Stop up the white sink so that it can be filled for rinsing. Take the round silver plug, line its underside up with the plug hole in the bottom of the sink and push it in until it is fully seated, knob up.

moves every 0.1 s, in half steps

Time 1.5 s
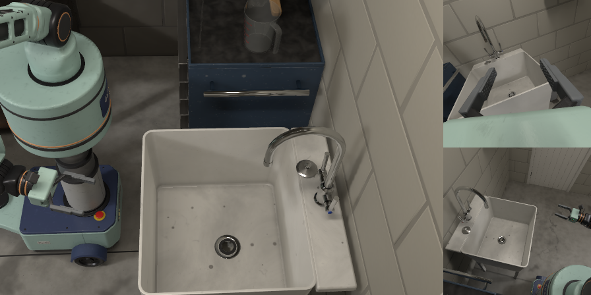C554 R427798425598507480480507402080e366704467

hold
R515502508500500502500
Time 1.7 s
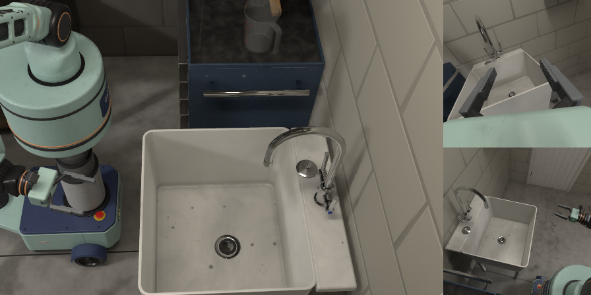C554 R427798425598507480480506402080e366705467

R538506519501500506500
R570514533502498514500
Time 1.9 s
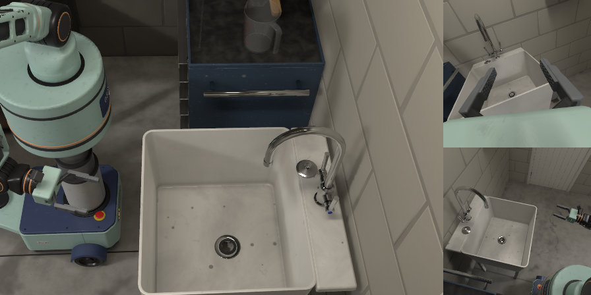C554 R431799427598509480480506402080e367704467

R595520545501496522500
R610524553503496527500
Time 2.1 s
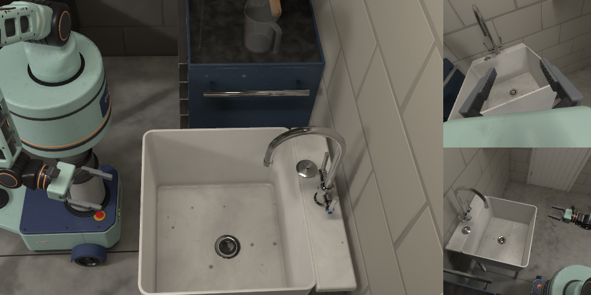C554 R440801431597516481480505402080e373702468

R618526556502496531500
R619528558504496533500
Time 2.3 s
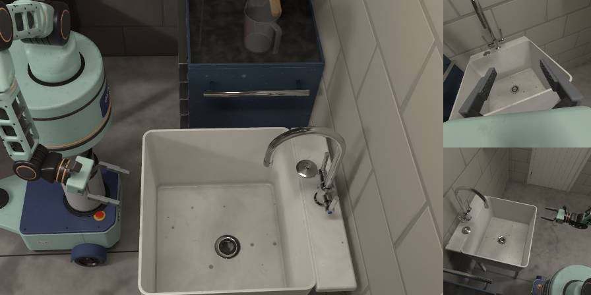C554 R451803435595525483481505402080e380698470

R619528558504496535497
R617528558504496535500
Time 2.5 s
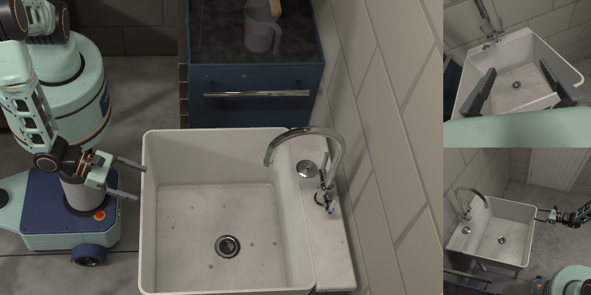C554 R462806441592535484482504402080e389695473

R617528558502496534489e586472539
R616530558502498533500
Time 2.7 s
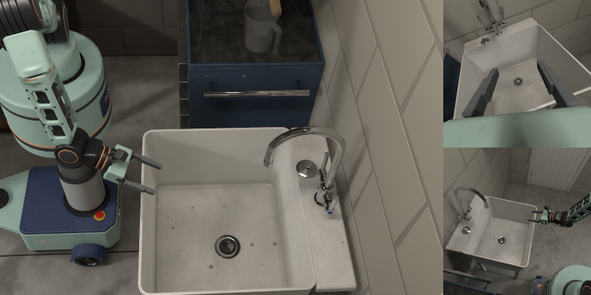C554 R472808446588545486483502402069e397693476

R616530556502498531493
R616530556502498529500
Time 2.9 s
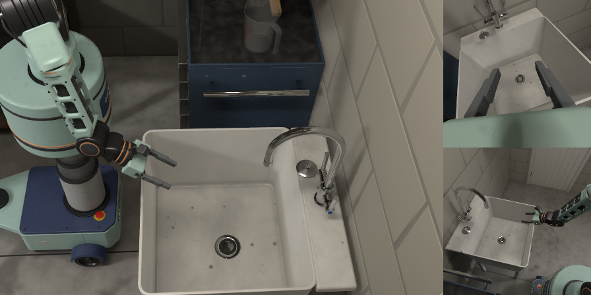C554 R483811450584553487483502401062e404691479

R618528556503496527492
R618530556503498525500
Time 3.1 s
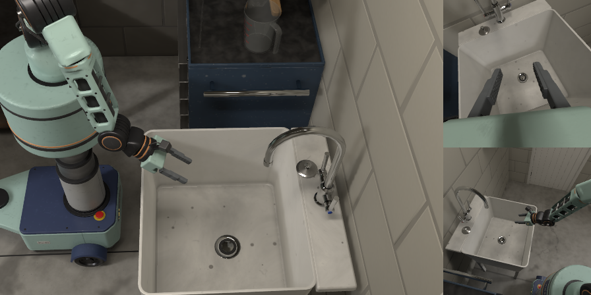C554 R493814455580559488484501401054e412691482

R616530556503498523492
R618532554501498520500e587520528
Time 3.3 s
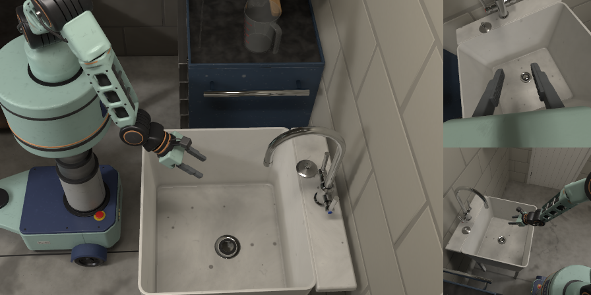C554 R504817460575565489485501401046e420692485

R616532552502498516493e585526527
R616532552500498514500e589532530
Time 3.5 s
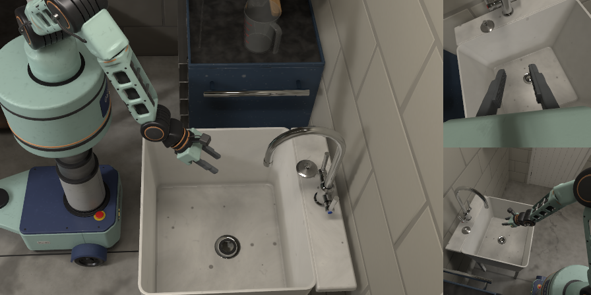C554 R514820465572569490486501401039e428694487

R616534552500500512493e590536534
R619534550500500512500
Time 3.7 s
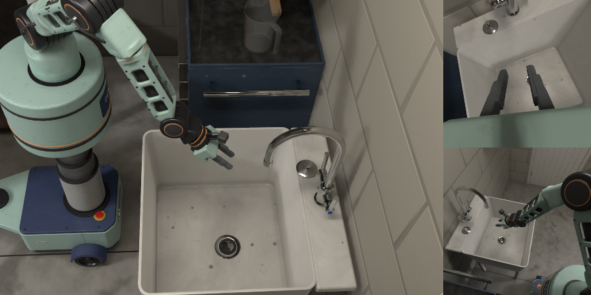C554 R525823469569571490486500401032e436697490

R621534548501500510500
R621536544e593552546
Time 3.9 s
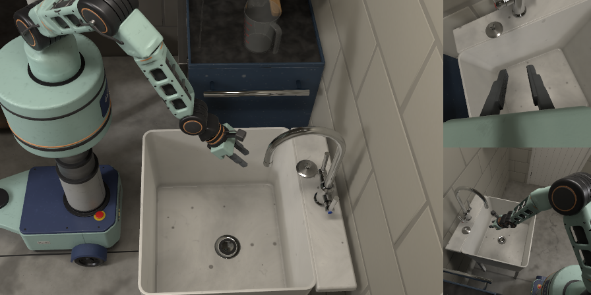C554 R536826473567574491486500401032e444702493

R622536542499500506500e591556548
R620538540e587564548
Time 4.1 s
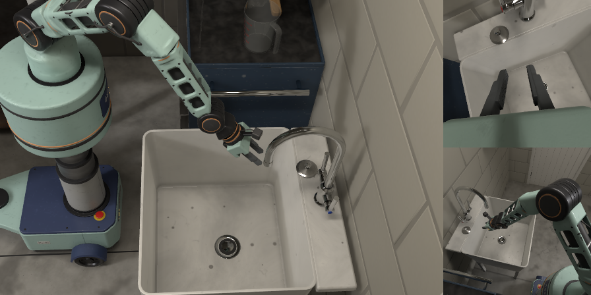C554 R547830477566575491486500401032e452707497

R622538536499500504500e578570538
R619538534
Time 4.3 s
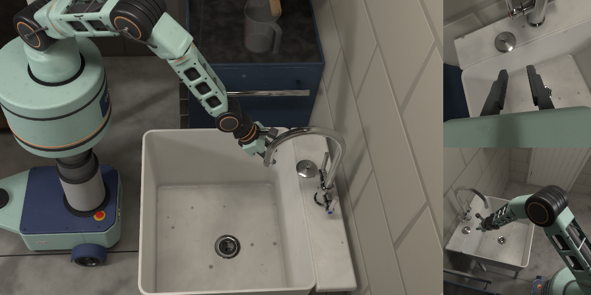C554 R557833481565576491486500401032e459713501

R613536529
R596532523
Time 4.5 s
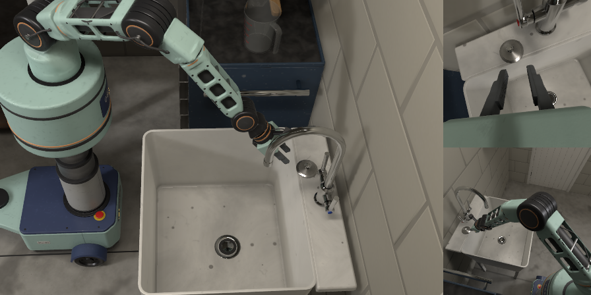C554 R568837483565576491486500401032e465720502

R577526514
R552516507
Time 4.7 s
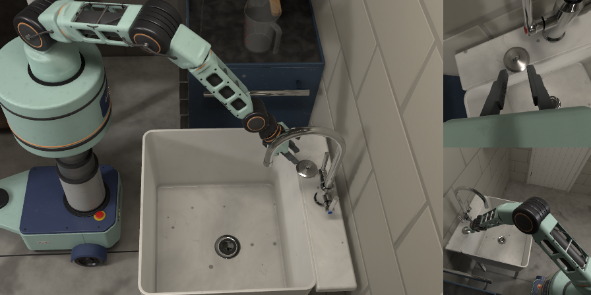C554 R574839485565576491486500401032e468726503

hold
hold
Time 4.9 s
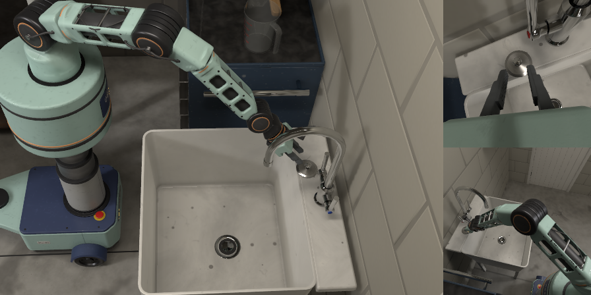C554 R576840485565576491486500401032e470729503

hold
R500498498
hold
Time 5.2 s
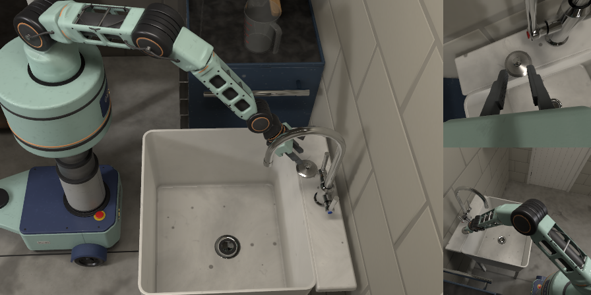C554 R576840485565576491486500401032e470729503

R508510499
R519528496
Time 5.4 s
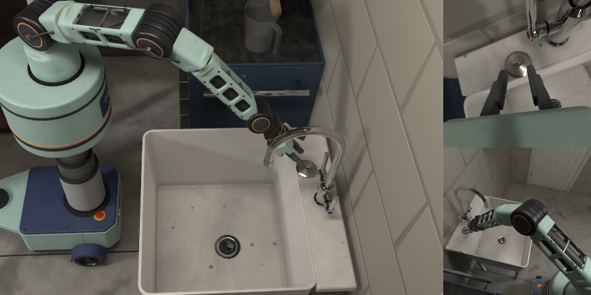C554 R577841485565575491486500401032e470730503

R529542496
R533548494500498500500
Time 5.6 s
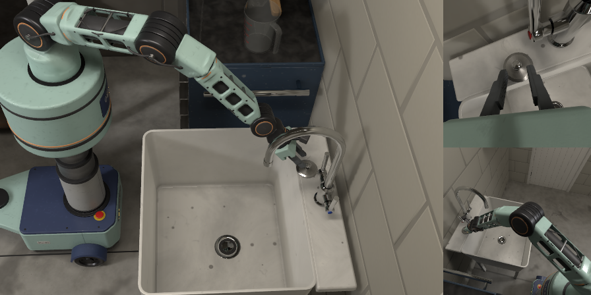C554 R580845484565576491486500401032e471735503

R531540496
R525530495
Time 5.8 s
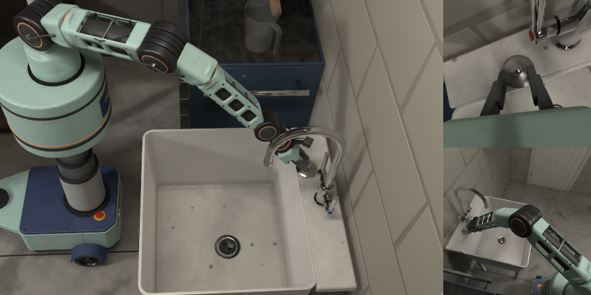C554 R583849484565576491487500401032e472741501

R516518498
R508508499
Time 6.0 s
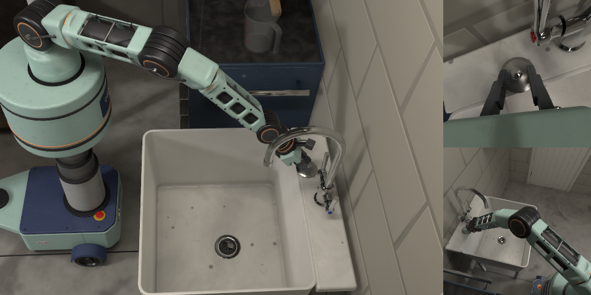C554 R584850484565576491487500401032e473744500

hold
R500500502500500500468
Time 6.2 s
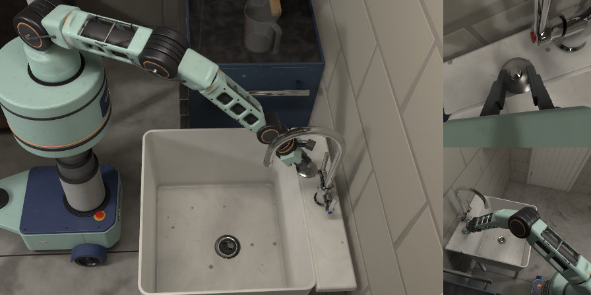C554 R584850484565576491487500401032e473745500

R500498502
hold
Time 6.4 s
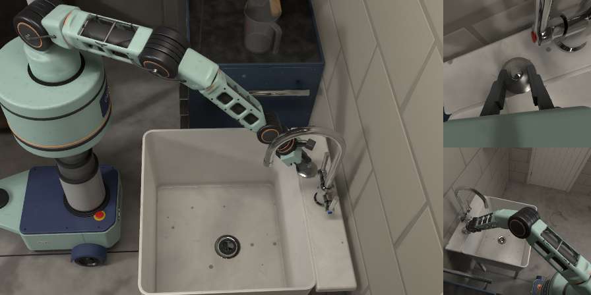C554 R584850484565576491487500401032e473745501

hold
hold
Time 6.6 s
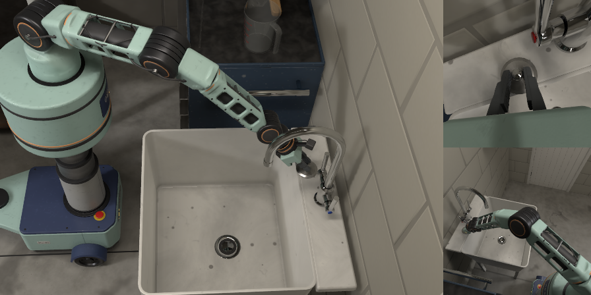C554 R584850484565576491487500401020e473745501

hold
hold
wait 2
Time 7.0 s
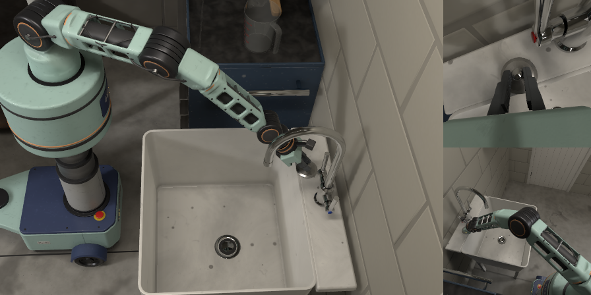C554 R584850484565576491487500401019e473745501

hold
hold
R500496500
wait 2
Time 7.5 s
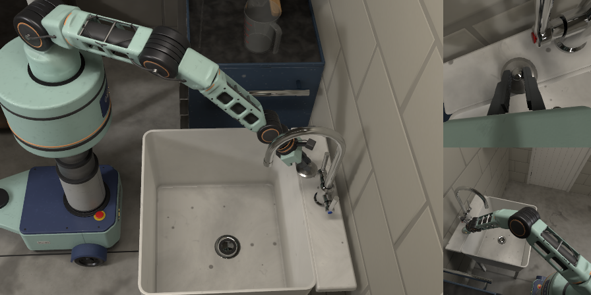C554 R584850484565576491487500401019e473745501

hold
R496496499
R484478498
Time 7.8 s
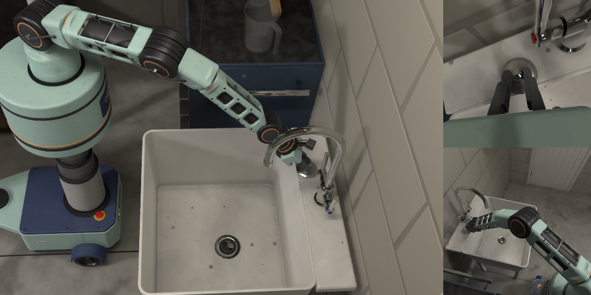C554 R584850484565576491487500401019e473744500

R469458494
R440440484
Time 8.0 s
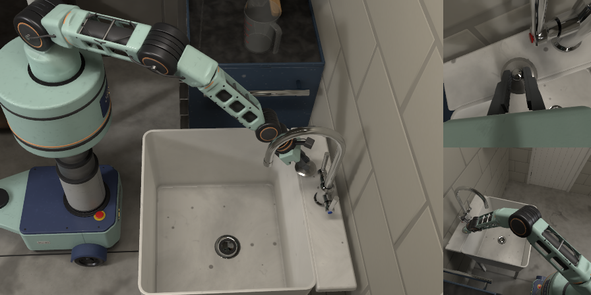C554 R582847483565575491487500401019e472740500

R412438476
R389452471
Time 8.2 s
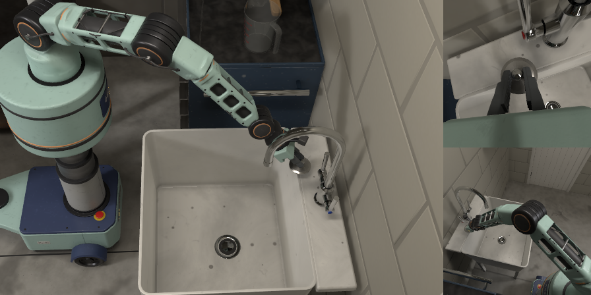C554 R575842482565575491487500401019e468731500

R377478470502502500500
R383522472e471454492
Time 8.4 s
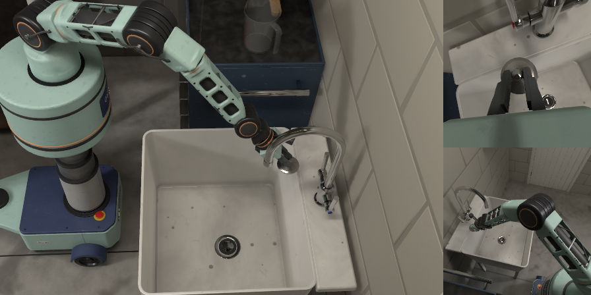C554 R565838479565575491487500401019e464723499

R394562474e491494491
R414596477e511534491
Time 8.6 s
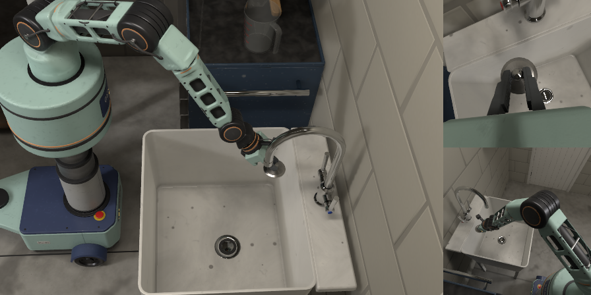C554 R555843477565575491486500401019e463721499

R432614483500502500500e525560493
R445622487e533580494
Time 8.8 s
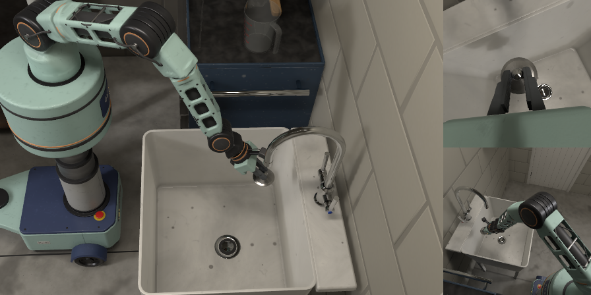C554 R549853475565575491486501401019e465726498

R453626490e533592492
R461628489498502500500e531602492
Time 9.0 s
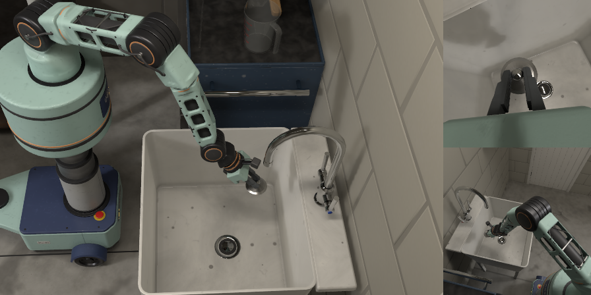C554 R544864474565575491485501401019e468733497

R465632491
R469632492500502500500
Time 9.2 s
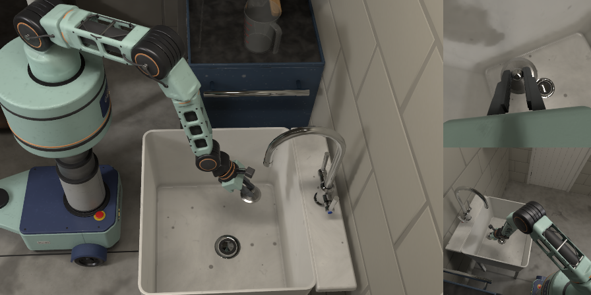C554 R541876473565575490485500401019e470743496

R469630494500502500500
R472626494
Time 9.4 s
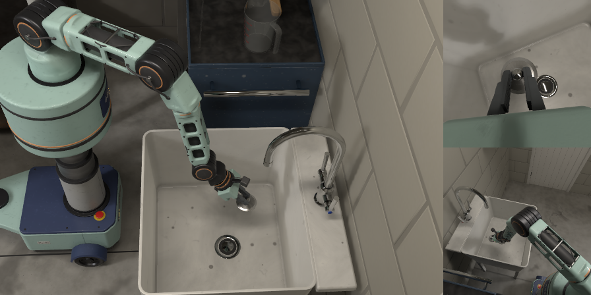C554 R539888472565576490484500401019e471753495

R476618495
R480600495
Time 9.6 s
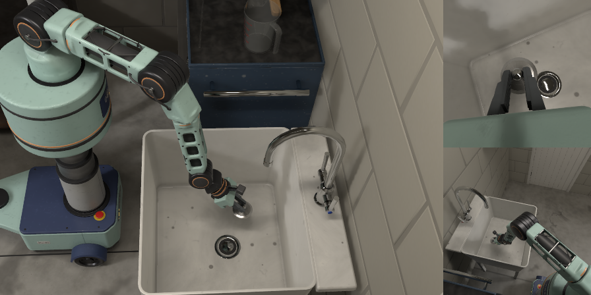C554 R536899472565576490484500401019e472764495

R486578496
R492546499
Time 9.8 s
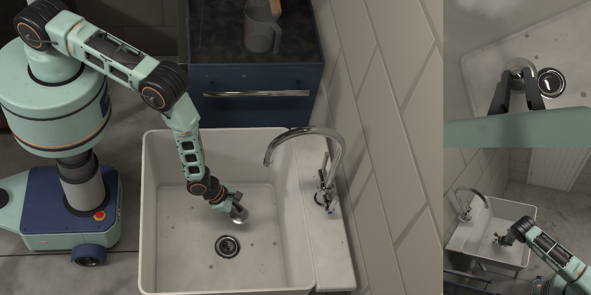C554 R535906471565575490484500401019e472771495

hold
hold
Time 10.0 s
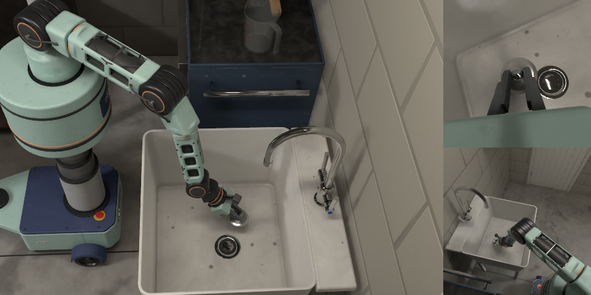C554 R535909471565575490484500401019e472774495

hold
R488504480
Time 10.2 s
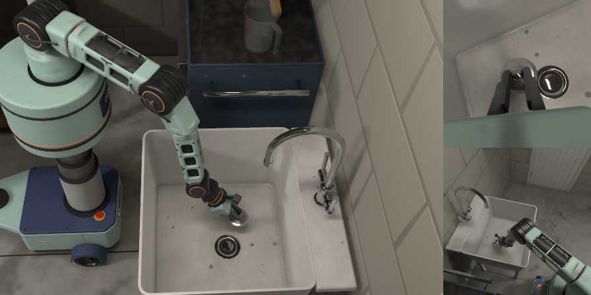C554 R535909471565575490484500401019e472774495

R477512457
R466524433
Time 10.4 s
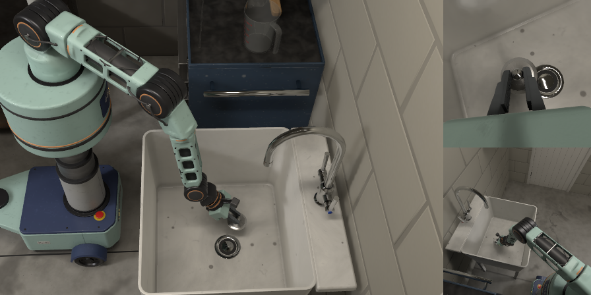C554 R532911467565575490484500401019e470775493

R462532422
R463544427
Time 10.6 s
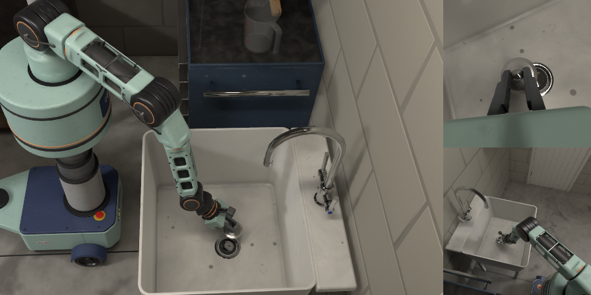C554 R529914460565575490484500401019e466778488

R468552437e451562457
R481558463
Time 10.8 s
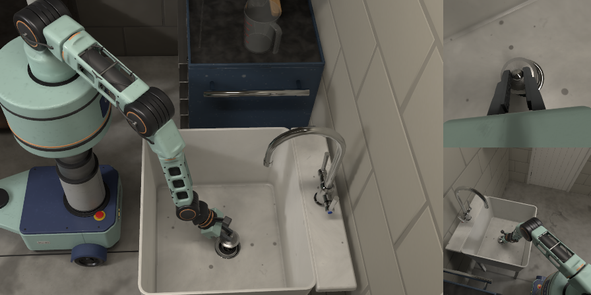C554 R526919455565576490484500401019e462784484

R490556483
R497548496
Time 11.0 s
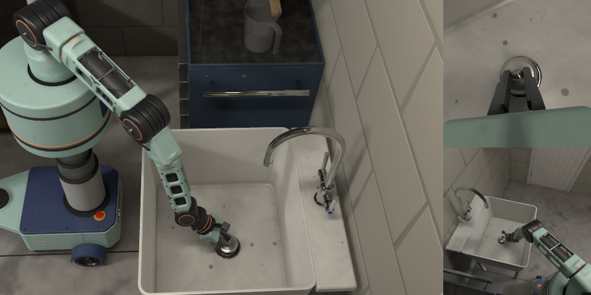C554 R526924453565575490484500401019e459790483

R498538500
R498530500
